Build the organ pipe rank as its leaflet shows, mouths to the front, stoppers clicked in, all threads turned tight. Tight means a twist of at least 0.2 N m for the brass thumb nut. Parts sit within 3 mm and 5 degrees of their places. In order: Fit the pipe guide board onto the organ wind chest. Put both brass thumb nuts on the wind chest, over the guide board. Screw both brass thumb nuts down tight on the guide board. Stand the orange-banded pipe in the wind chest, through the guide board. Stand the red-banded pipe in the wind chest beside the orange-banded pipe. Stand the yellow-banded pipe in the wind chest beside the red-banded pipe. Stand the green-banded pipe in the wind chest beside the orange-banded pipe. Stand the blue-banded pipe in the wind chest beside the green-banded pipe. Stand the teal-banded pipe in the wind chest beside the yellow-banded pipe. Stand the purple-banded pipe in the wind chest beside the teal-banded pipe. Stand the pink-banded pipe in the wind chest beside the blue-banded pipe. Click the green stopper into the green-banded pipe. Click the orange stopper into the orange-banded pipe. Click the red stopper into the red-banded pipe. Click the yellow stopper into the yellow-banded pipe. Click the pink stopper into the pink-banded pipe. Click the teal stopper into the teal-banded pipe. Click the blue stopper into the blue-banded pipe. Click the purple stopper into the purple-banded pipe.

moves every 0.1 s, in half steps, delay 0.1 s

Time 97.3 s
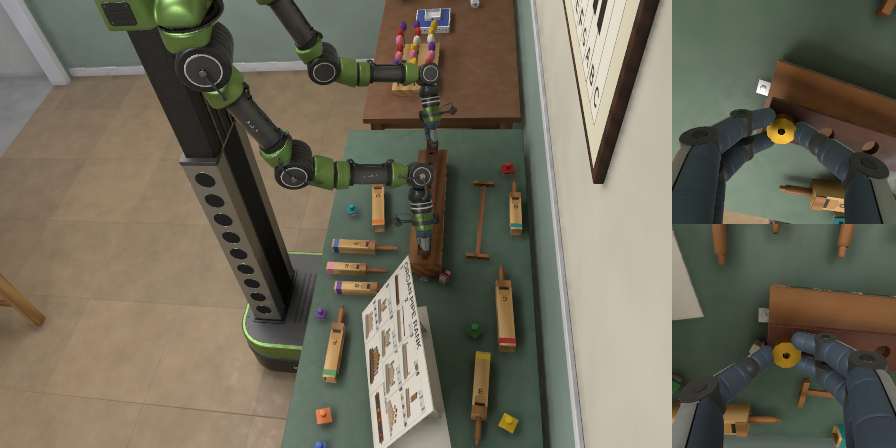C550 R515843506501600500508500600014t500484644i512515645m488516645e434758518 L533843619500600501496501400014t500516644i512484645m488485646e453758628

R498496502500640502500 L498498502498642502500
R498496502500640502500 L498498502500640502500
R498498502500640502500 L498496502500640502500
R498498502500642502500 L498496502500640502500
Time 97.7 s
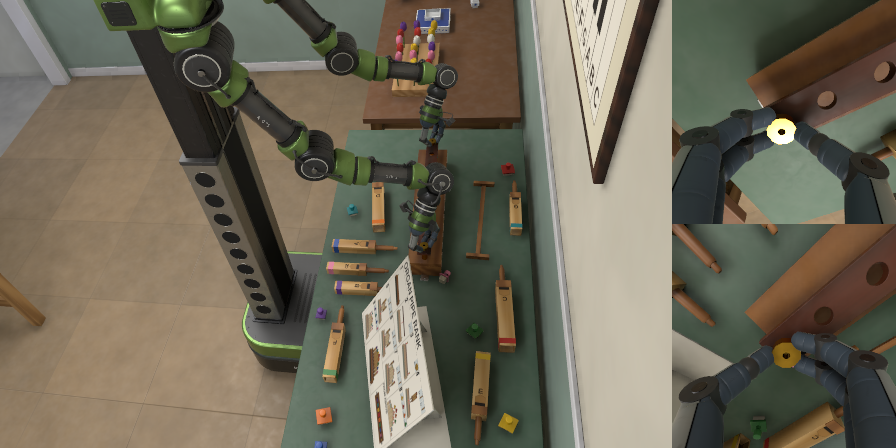C550 R514843506500600500584500554014t500484644i512515645m488515645e452749515 L533843619500600500418500442014t500516644i512484645m488485646e470749626

R500496502502642502500 L498496502500642502500
R500496502502642502500 L500498502502642502500t500481492i500513495m500513495
R500498500502640500500 L500498502502640500500
R500498500502640500500 L500498500502640500500
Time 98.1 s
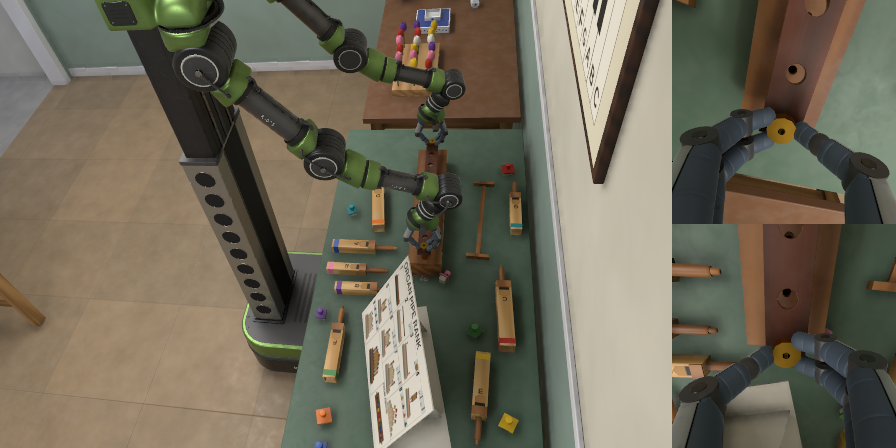C550 R514843507500600500599500486014t500484644i512515645m488515645e455747511 L533843619500600500400500510014t500516644i512484645m488485646e473747622

R500498500502640500500 L500498500502640500500
R502498500502642500500 L500498500502642500500
R502498500502642500500 L500498500502642500500
R502498500502642500500 L500498500502642500500
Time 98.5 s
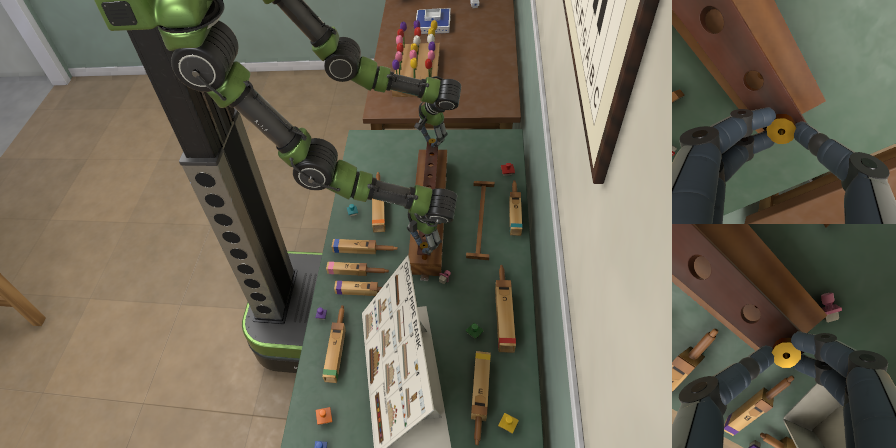C550 R515843507500600500558500419014t500484644i512515645m488515645e447752507 L533843620500600499438501579014t500516644i512484645m488485646e466752618

R500498498502642498500 L500498500502642498500
R500498498502642498500 L500498498502642498500
R500498498502642498500 L500498498502642498500
R500498498502640498500 L500498498502640498500
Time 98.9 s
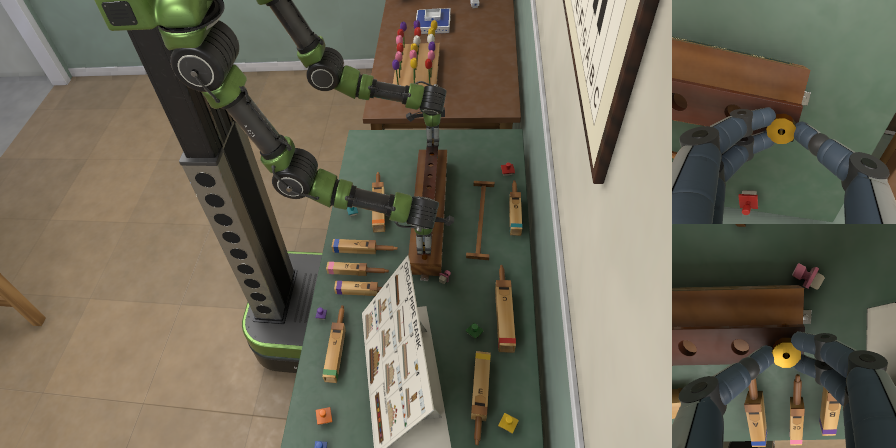C550 R515843507499600500471500404014t500484644i512515645m488516646e428760510 L534843620499600499525501597014t500516644i512484645m488485646e447759619

R500498498500640498500 L500498498501640496500
R498498498499630496500 L498498498501630496500
R498498498499610496500 L498498498499610496500
R498498498499578496500 L498498498499578496500t500482493
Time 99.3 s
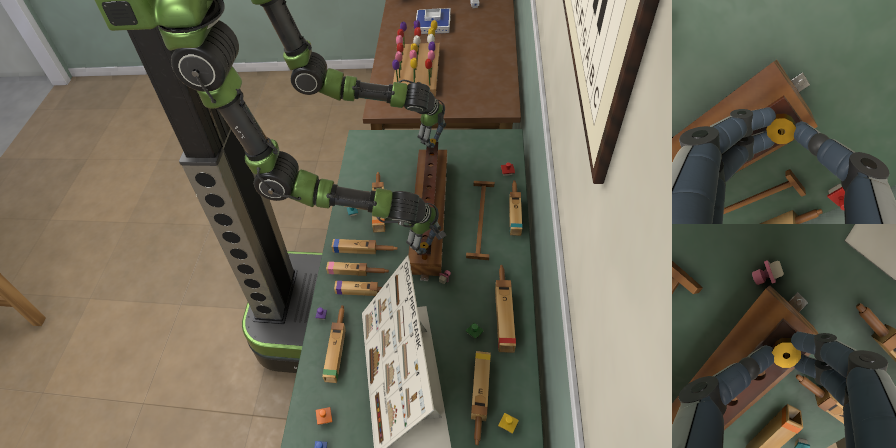C550 R515843507499600500416499446014t500484644i512515645m488516646e419762513 L534843620499600499582501558014t500516644i512484645m488485646e438762622

R498498498500544498500 L498498498499544496500
R498498498500520498500
hold
Lt500483493i500512495m500512495
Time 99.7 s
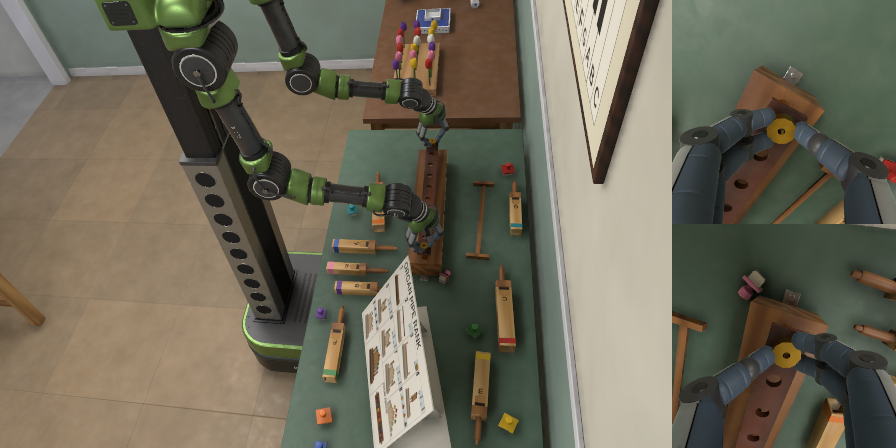C550 R515843507500600500403500478014t500484644i512515645m488516646e416762514 L534843619500600500596500527014t500516645i512484645m488485646e434762623

Lt500484493
Rt500514494i500491497m500489496 Lt500487495i500509497m500509497
Rt500506498i500496499m500496499 Lt500495498i500504499m500504499
Rt500499500i500501500m500501500 Lt500501500i500499500m500499500
Rt500498500i500502500m500502500 L498498500t500502500i500498500m500498500
Rt500497500i500503500m500503500 L498498500t500503500i500497500m500497500
Rt500497500i500504500m500504500 Lt500503500i500496500m500496500
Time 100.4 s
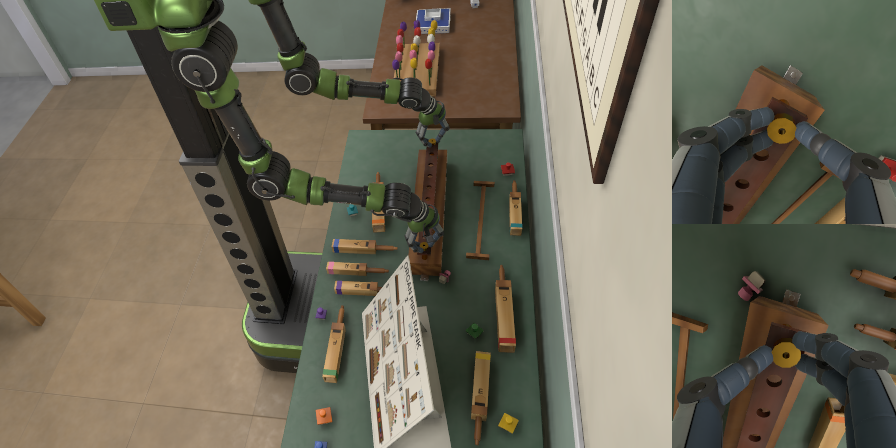C550 R515843507500600500402500478018t500482645i512517646m488517646e415763514 L534843619500600499597500526018t500518645i512482646m488484646e434762623

Rt500497500 Lt500505500i500494500m500494500
R498498500 Li500496500
Rt500497500i500502500m500502500 Li500498501
Ri500503501
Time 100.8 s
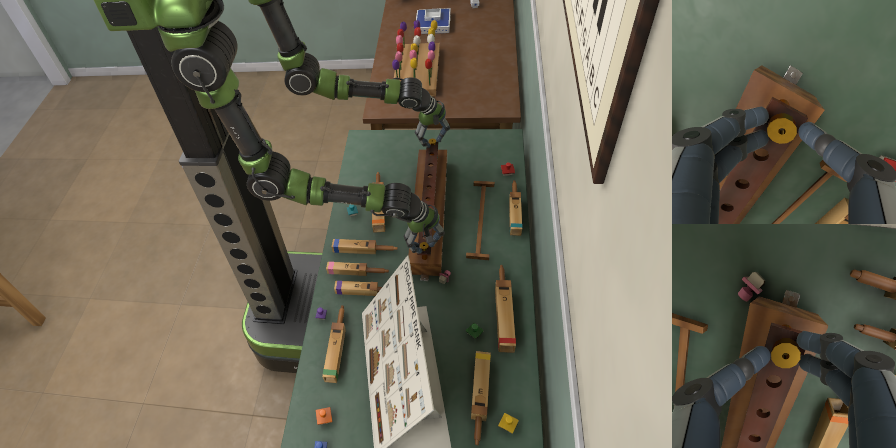C550 R515843507500600500402500478025t500479645i512520646m488521646e415763514 L534843619500600499597500526028t500523645i512477646m488478646e434763623

R498498500500498500500m500502501 L498498500500498500500t500501501
R498498500500480500500t500499501 L498496500500480500500
R498496500500456500500 L498496500500456500500
R498494500500422500500 L498494500500422500500
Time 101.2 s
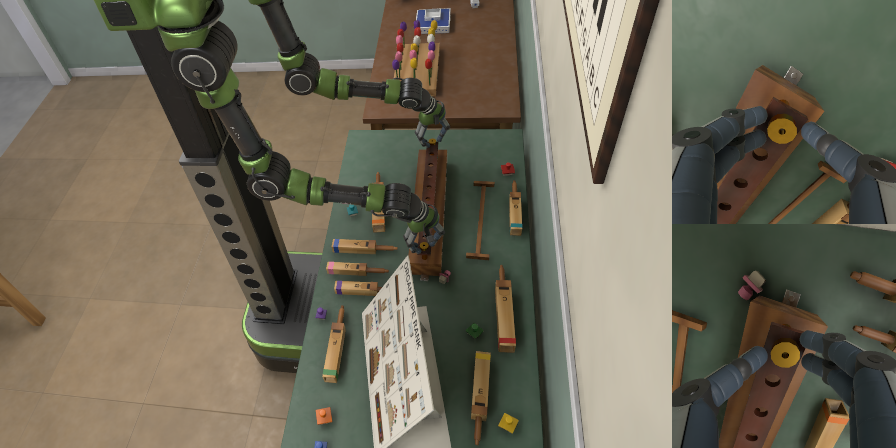C550 R515843507500600500404500473030t500476645i512523646m488523647e416763514 L534843619500600499595500531031t500525646i512477647m488477646e434762623

R498494500500394500500t500499500 L498494500500394500500
R498496500502374500500 L498496500502374500500
R500496502502364500500 L500496500502366500500
R500498502502360500500 L500498502502362502500
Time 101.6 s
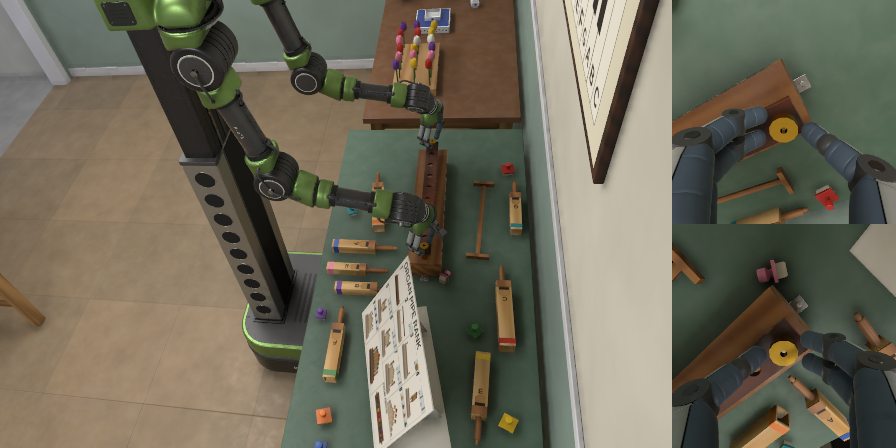C550 R515842507500600499436499423031t500475646i512523647m488523647e421762512 L533842619500600499560501580031t500525646i512477647m488477646e440761621

R498498500502360500500 L498498500500360502500
R496498501502360502500 L496498501500360502500
R496496501500360502500 L494496501500360502500
R496496501500360502500 L494496501500360502500
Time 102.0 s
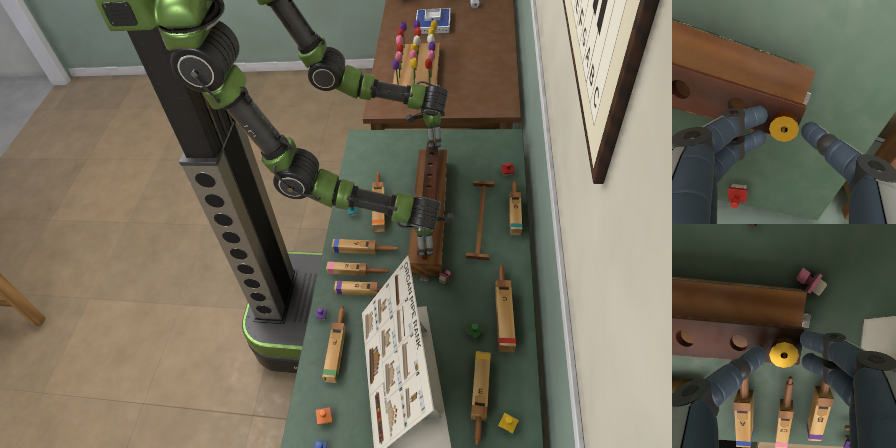C550 R515842507501600500522500402031t500475646i512523647m488523647e439756507 L534842619501600500474501597031t500525646i512477647m488477646e458756618

R496496501498360502500 L496496501500360502500
R496496501499362504500 L496496501498360502500
R494496501499360504500 L496496501498360502500
R496496499498360502500 L496498501498360502500
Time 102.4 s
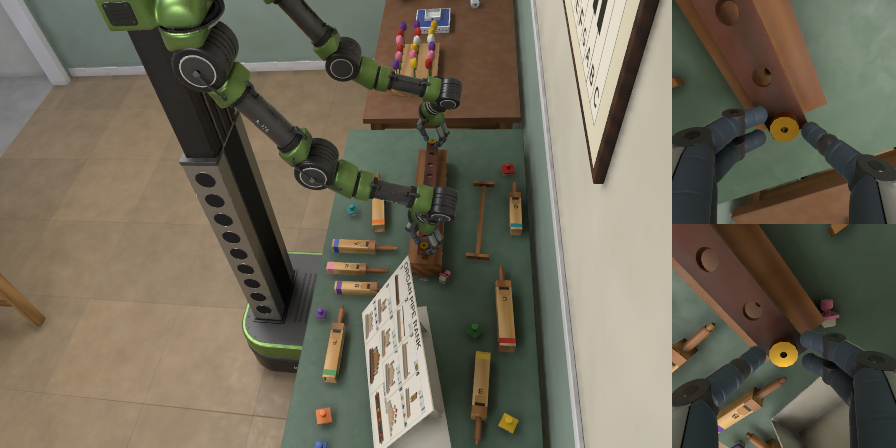C550 R515842507501600501586500449031t500475646i512523647m488523647e452749509 L533842619501600501412501547031t500525646i512477647m488477646e470749619

R494498499498360502500 L496498499498360502500
R496498499498360500500 L496498499496360501500
R496498499498360500500 L496496499496360501500
R498496498498360500500 L496496499496360501500
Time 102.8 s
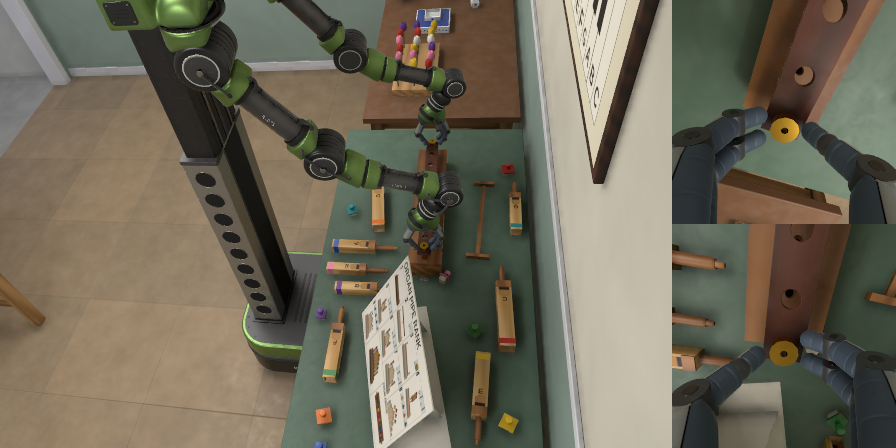C550 R515842507500600501598500517031t500475646i512523647m488523647e455747512 L533842619500600501402501478031t500525646i512477647m488477646e473747623

R498496498496360501500 L498496498498360500500
R498498498496360499500 L498498498498360500500
R498500498498360498500 L498498498498360498500
R498500498498360498500 L498498498498360498500
